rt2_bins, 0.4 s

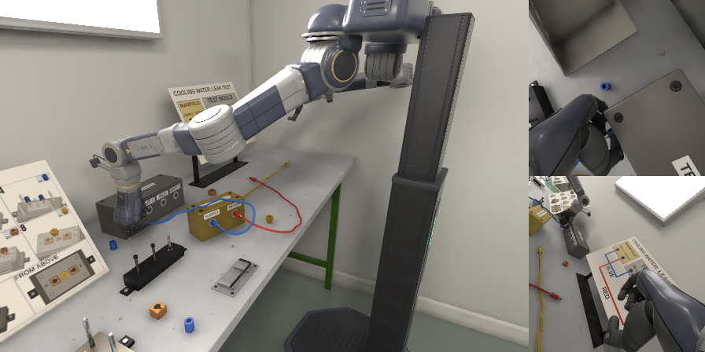R 471 -221 1094, 41 28 -87, 40 80 45, 16, tips 17 25 107, 17 69 108, 6 44 74, -10 40 66, -22 39 60. L 516 472 890, 22 -60 -77, 19 -74 64, 1, tips 14 -36 105, 18 -59 108, 6 -45 63, -10 -43 56, -22 -42 51. Base. Camera -225 868 1324, 55 -75 -36, -81 -59 0

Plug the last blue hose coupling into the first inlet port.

0 129 128 128 128 128 128 214 128 128 128 128 128 128 128 128 128 128 128 128 128 128 128 118 126 125 128 128 128 255 128 128 128 128 128 128 128 128 128 128 128 128 128 128 128 128 128 128
